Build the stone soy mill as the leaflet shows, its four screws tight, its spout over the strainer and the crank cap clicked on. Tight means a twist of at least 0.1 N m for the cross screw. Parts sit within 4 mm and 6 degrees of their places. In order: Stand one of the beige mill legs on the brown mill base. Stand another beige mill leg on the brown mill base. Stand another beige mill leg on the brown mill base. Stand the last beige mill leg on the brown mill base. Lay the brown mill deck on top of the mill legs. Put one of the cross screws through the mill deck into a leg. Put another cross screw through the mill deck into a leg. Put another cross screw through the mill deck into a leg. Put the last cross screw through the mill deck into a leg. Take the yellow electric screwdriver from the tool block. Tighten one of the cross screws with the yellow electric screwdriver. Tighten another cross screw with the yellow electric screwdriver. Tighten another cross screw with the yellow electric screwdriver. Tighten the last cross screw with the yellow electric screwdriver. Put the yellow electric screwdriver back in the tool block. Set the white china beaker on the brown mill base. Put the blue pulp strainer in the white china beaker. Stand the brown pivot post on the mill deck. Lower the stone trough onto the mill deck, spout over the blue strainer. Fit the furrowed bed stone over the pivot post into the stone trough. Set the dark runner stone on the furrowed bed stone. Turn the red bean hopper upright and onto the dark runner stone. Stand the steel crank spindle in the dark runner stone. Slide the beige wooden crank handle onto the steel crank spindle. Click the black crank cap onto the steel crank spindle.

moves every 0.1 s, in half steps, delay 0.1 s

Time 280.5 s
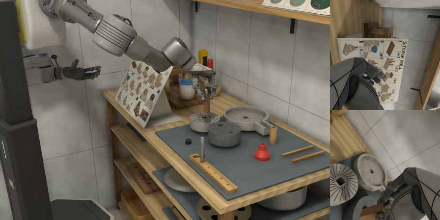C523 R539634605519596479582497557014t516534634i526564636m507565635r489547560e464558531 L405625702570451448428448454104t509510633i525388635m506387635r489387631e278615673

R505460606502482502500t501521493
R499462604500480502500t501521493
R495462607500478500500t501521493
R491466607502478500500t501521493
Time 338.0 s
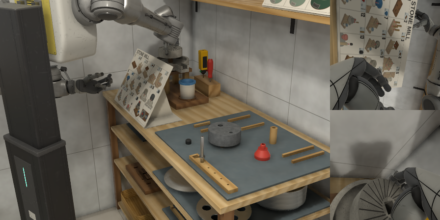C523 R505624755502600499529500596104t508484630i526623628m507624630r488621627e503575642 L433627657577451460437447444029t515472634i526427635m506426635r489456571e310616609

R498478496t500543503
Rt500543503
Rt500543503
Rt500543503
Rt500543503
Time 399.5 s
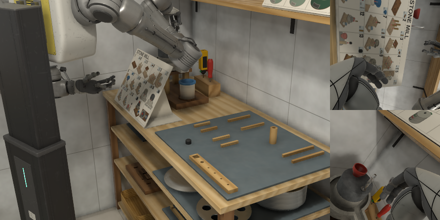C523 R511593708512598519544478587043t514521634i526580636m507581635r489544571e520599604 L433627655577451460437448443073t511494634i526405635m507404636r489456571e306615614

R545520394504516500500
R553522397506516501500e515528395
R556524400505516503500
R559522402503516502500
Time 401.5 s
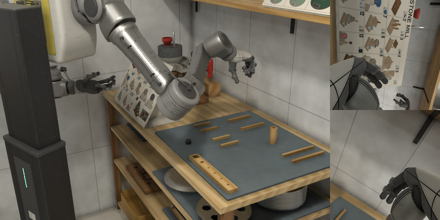C523 R579623619518595526586472543043t514521634i526580636m507581635r489544571e507606520 L433627655577451460437448443073t511494634i526405635m507404636r489456571e306615614

R563554430501520503500
R561560431501520503500
R557566434501520503500
R552572438499520502500e485516510
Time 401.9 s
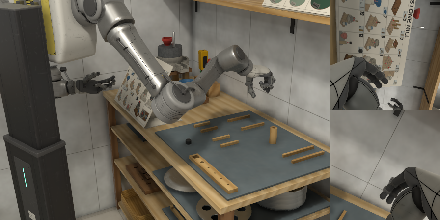C523 R595636602519595524592475529044t514521634i526580636m507581635r489544571e503609518 L433627655577451460437448443073t511494634i526405635m507404636r489456571e306615614

R544576449500518500500e486520515
R531578458498514499500e482526522
R518570473498510499500
R507554488
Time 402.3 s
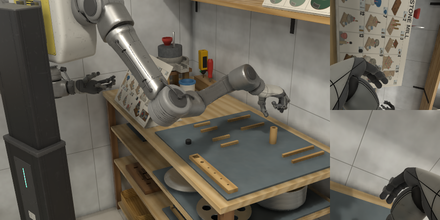C523 R603650592520596522595476519044t514521634i526580636m507581635r489544571e501611520 L433627655577451460437448443073t511494634i526405635m507404636r489456571e306615614

R499534497
hold
hold
hold
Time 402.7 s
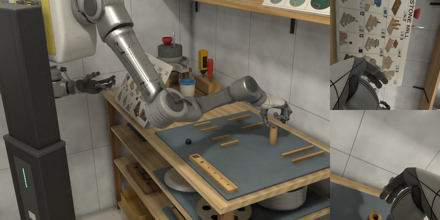C523 R604658590521596521595476517044t514521634i526580636m507581635r489544571e498615523 L433627655577451460437448443073t511494634i526405635m507404636r489456571e306615614

hold
hold
R498498503
R497496505
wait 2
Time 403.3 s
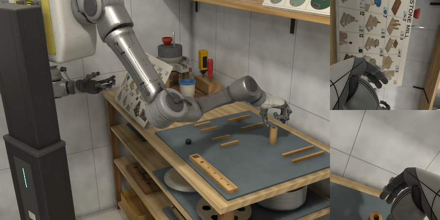C523 R604658591521596521595476517044t514521634i526580636m507581635r489544571e498615523 L433627655577451460437448443073t511494634i526405635m507404636r489456571e306615614

R496502500
R496518500
R495536501t501504500i500497500m500498500
R496542502t501507500i500494500m500495500
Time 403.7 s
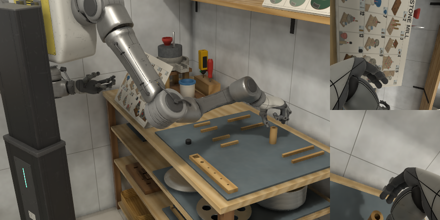C523 R604660590521596521595476517044t514521634i526580636m507581635r489544571e498615524 L433627655577451460437448443073t511494634i526405635m507404636r489456571e306615614

R497538501i500494500m500495500
R497522501t501505500i500493500m500495500
R498508499t501505500i500493500m500495500
Rt501505500i500493500m500495500
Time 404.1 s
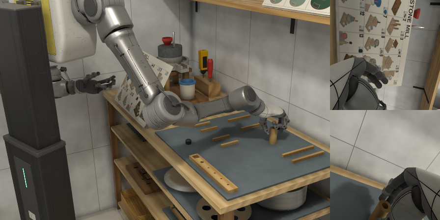C523 R604668591520596521595476517031t515527634i526574636m507575635r489544571e496618527 L433627655577451460437448443073t511494634i526405635m507404636r489456571e306615614

Rt501505500i500493500m500495500
Rt500499500i500498500m500495500
Ri499499499m500495500
Rm500495500
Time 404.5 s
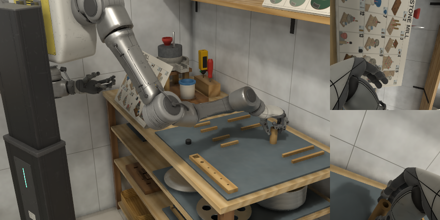C523 R604668591521596521595476517023t515530635i526569637m507569635r489544571e496618528 L433627655577451460437448443073t511494634i526405635m507404636r489456571e306615614

Rm500494500
Rt501505499i500497499m500499499
Rt501511498i500495499m500498499r500500498
Rt501511498r500500497
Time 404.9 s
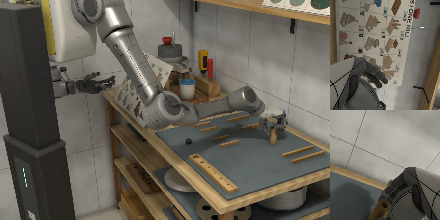C523 R604668591521596521595476517022t515528635i525568635m507564636r489544571e496618528 L433627655577451460437448443073t511494634i526405635m507404636r489456571e306615614

R497496501t501511497i499494498m500497498r500500497
Rt501511497i499492498m500496498r500500497
Rt501512497m500495498r500500497
Rt501512497m499496498r500500497
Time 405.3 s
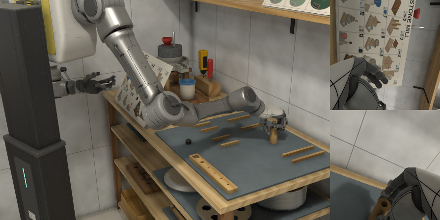C523 R604668591521596521595476517019t515531634i526568635m507565635r489544568e496618528 L433627655577451460437448443073t511494634i526405635m507404636r489456571e306615614

Rt501512497r500500497
Rt501512497r500501497
R497492501t501512497m500497499r500501497
R496470502t501512497r500501497
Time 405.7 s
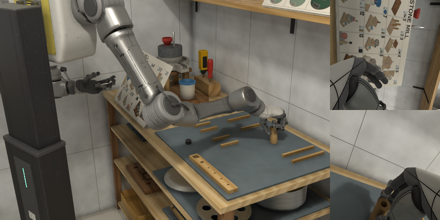C523 R604668591521596521595476517018t515531634i526567636m506564634r489544564e496618528 L433627655577451460437448443073t511494634i526405635m507404636r489456571e306615614

R493444508500496500500t501512497r500501498
R485422521500488500500t501512497r500501498
R473412538500478500500t501513496i498492497r500502499e534452453
R463414552500474500500t501515496i498491497m500496499
